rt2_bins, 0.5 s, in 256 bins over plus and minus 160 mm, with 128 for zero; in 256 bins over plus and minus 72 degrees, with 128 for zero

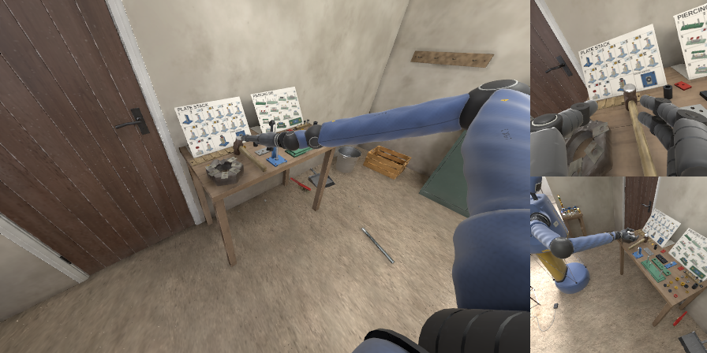R 955 -160 974, 82 49 -30, 38 -85 -36, 68, tips 0 -46 177, 15 45 178, -15 44 178. Base. Head -14 38. Camera 140 -27 1381, 76 -19 -62, -24 -97 0

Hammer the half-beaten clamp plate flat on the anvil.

0 172 129 80 128 128 128 172 128 136 128 128 120 128 128 121 128 128 128 128 128 128
